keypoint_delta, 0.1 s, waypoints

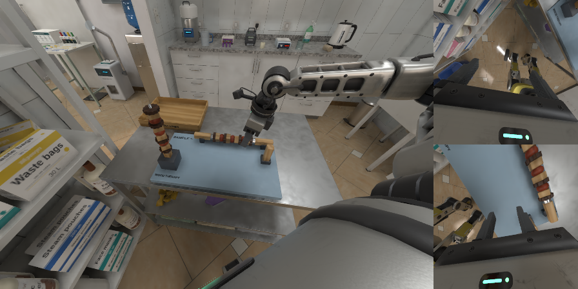R 105 356 367, -19 98 7, 39 1 92, 46. L -358 125 33, 0 100 0, 90 0 44, 110. Head -26 47. Camera 546, 0 73 69, 100 0 0

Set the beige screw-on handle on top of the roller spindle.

R542519516527504488513503493 L500500500500500501501500499
